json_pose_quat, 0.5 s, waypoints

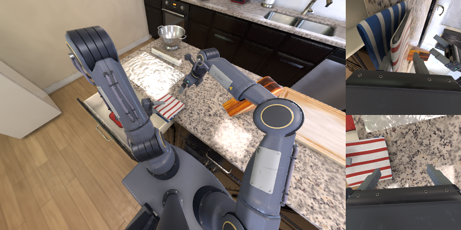R 448 296 1044, 3 34 -94, 99 -10 0, 110. L 277 351 973, 86 -36 -37, 40 -1 92, 46. Camera 23 46 1537, 39 33 -86, 65 -76 0
{"right": {"position": [0.448, 0.296, 1.044], "rotation": [0.116, -0.732, -0.660, -0.127], "gripper": 0.110}, "left": {"position": [0.277, 0.351, 0.973], "rotation": [0.488, 0.654, 0.508, 0.275], "gripper": 0.046}}

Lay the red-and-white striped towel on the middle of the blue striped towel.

{"left": {"position": [0.221, 0.353, 0.970], "rotation": [0.447, 0.672, 0.545, 0.228], "gripper": 0.069}}
